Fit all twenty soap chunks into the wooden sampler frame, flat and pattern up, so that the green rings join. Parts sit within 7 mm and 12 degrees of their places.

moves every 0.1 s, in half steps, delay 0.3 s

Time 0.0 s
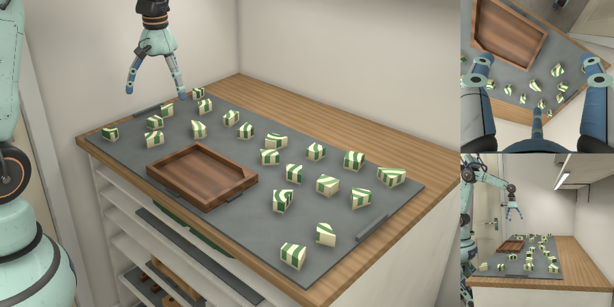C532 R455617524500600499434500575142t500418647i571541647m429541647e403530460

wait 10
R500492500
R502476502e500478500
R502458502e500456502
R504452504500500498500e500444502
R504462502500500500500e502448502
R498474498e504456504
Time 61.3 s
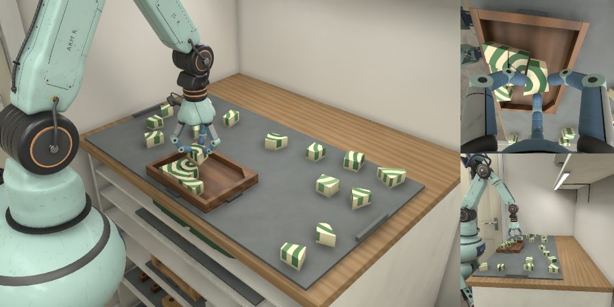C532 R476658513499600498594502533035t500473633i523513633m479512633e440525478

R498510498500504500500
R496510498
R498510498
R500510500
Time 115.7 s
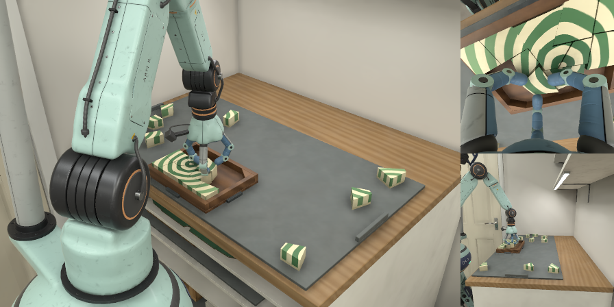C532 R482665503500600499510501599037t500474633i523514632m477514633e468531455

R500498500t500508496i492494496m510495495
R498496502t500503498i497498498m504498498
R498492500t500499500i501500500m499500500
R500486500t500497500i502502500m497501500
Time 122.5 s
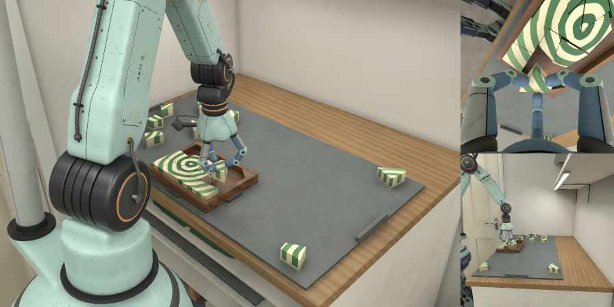C532 R488656489502600499554500584029t500477632i520511632m481511632e468524441

hold
hold
R500504502502500502500
R500508502
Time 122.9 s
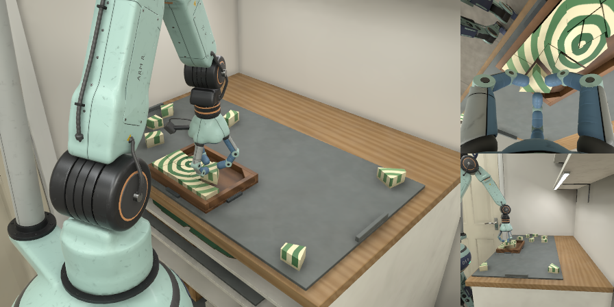C532 R485658489500600499551501586029t500477632i520511632m481511632e467524443

R500510502500502502500
R500510502
R498510502500500500500
R496510500i489497494m508494495
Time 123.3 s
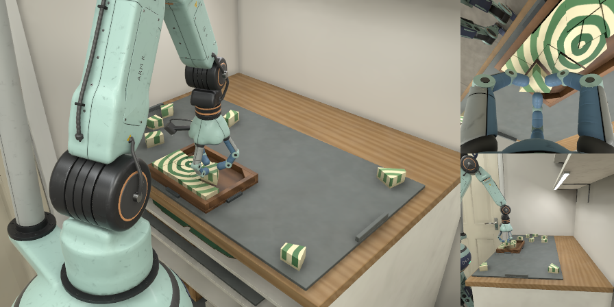C532 R485658490499600499551501586029t500477632i520511632m481511632e468524443

R496510500
R498510500
R500510500
R500512500
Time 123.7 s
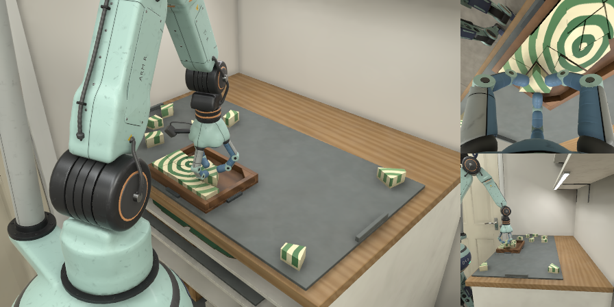C532 R485661490499600499551501586029t500477632i519511632m481511632e469526445

R500512500
R498510500
R498510500
R498510500
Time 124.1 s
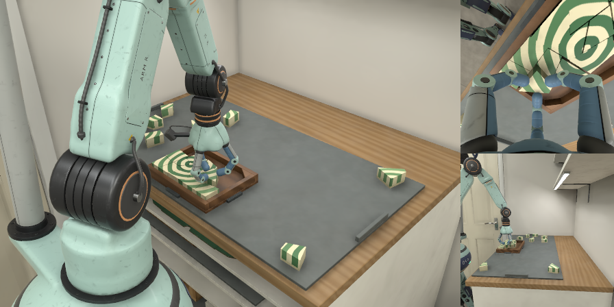C532 R484663490499600499551501586029t500477632i519511632m480511633e469527447

R498508500
hold
hold
R500498500t500506497i492497496m508495495
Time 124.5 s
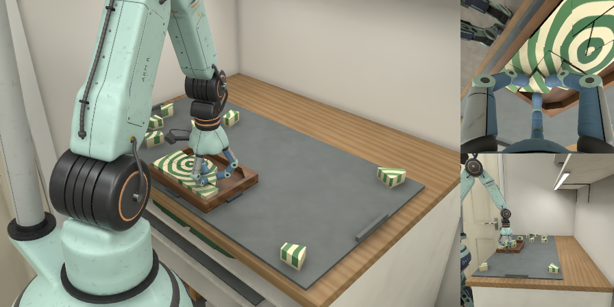C532 R484665490499600499551501586029t500477632i519511632m480511633e470528449

R500496500t500503499i496499498m504498498
R500492500t500499500i501500500m499500500
R500486500t500497500i502501500m497501500
R500474500t500494500i505503500m495503500
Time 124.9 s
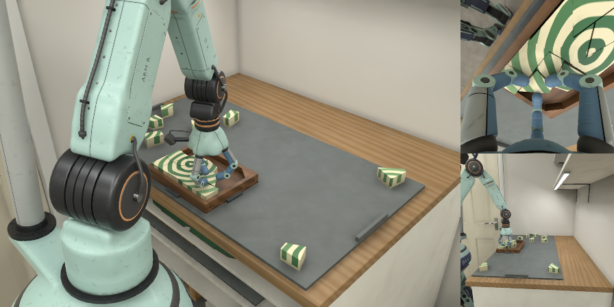C532 R484666490499600499551501586029t500477632i519511632m480511633e470528449

R502464500t500492500i507504500m493504500
R516466501500494500500m495503500
R538478502500488500500t500497500i504502501
R572490504500478498500
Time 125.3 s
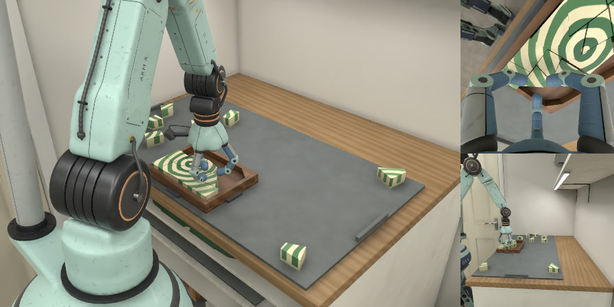C532 R484661490499600499551501586036t500473632i521513632m477513633e469526446

R602498504500468498500
R618500505500462498500
R622500506500462498500
R626500508502460496500
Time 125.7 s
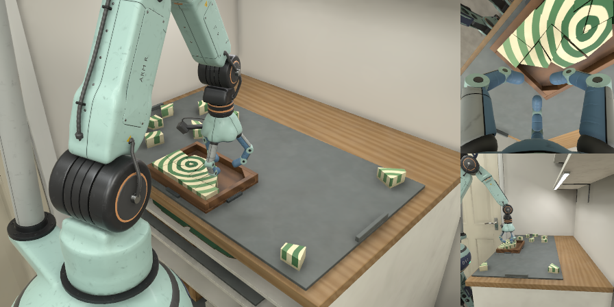C532 R495657491499600500540501592045t500469632i526515633m473515633e471525443

R626500508502460496500
R622500508500460494500
R624500506500460494500
R622500506500462496500
